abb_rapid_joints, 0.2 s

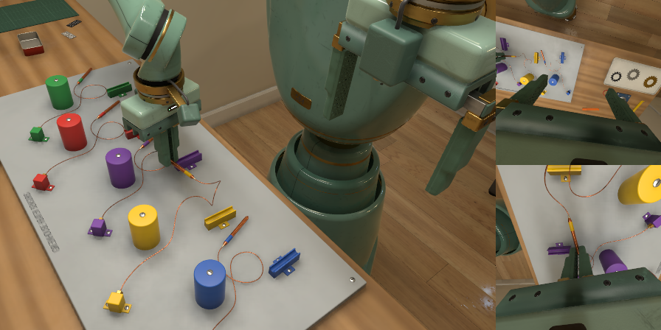R joints 101 8 -99 89 -120 96 -48, 477 27 48, 0 2 -100, 98 18 0, 5. L joints 2 133 19 111 160 -95 57, 422 345 282, 0 0 -100, 0 100 0, 110. Torso joints 246. Camera 707 499 521, -47 -55 -69, -79 60 6
T_ROB_R: MoveAbsJ [100.7,7.8,-98.6,89.1,-119.6,95.7,-48.0], vmax, fine, tool0;
T_ROB_R: g_MoveTo 4.7;
T_ROB_L: MoveAbsJ [2.0,133.2,18.5,111.4,160.2,-95.0,57.1], vmax, fine, tool0;
T_ROB_L: g_MoveTo 110.0;
Set_torso [246.0];

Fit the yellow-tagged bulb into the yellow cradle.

T_ROB_R: MoveAbsJ [99.4,7.5,-97.3,93.0,-122.1,97.5,-32.0], vmax, fine, tool0;
T_ROB_R: g_MoveTo 0.0;
